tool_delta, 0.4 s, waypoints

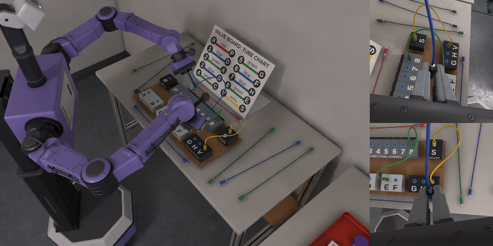R 41 966 821, 33 87 37, 76 -1 -65, 11. L 20 966 1047, 43 73 -53, -77 0 -63, 11. Base. Camera 2045, -1 76 65, 100 2 0

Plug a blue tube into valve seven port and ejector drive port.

R483455550487556514489 L466432542498537502489
